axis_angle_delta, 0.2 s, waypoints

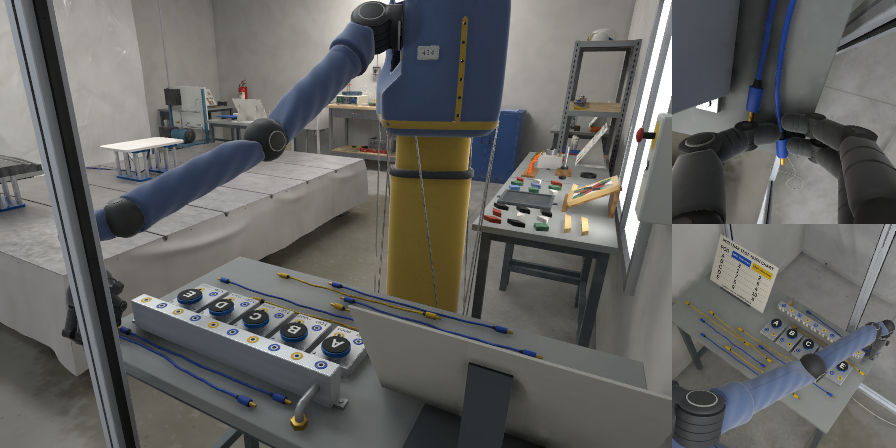R 863 -794 3, -1 1 -100, 99 -16 -1, 3, tips 0 -16 158, 15 6 160, -15 14 160. Base. Camera 1641 -108 605, -93 -15 -34, -16 99 0

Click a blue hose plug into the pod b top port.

position: 0.0 0.2 2.3; gripper: 0.0; thumb: 0.0 0.8 -0.4; index: 0.0 -0.6 -0.3; middle: 0.0 -0.7 -0.3
base: 0.0 0.0 0.0
